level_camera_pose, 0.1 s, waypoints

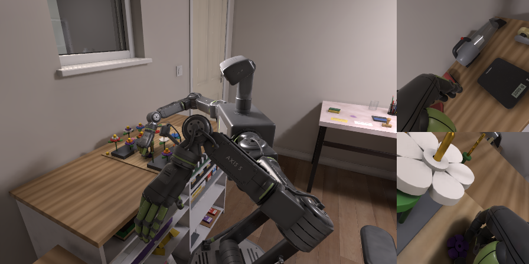R -268 633 1114, 0 100 0, -36 0 -93, 11, tips 17 28 106, 18 65 107, 7 43 68, -10 40 60, -21 40 55. L -82 400 421, 0 100 0, 70 0 72, 96, tips 15 12 123, 21 -106 124, 4 -106 125, -13 -107 122, -28 -104 102. Base. Camera 637, 0 40 92, 100 -1 0
R433658529500600500464500407011t500500500i500500500m500500500r500500500l500500500 L479600355500600500570500572096t500500500i500500500m500500500r500500500l500500500 B500500500

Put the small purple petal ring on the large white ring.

R433658528500600500465500406000t500504498i501494498m500500498r500501497l500501498
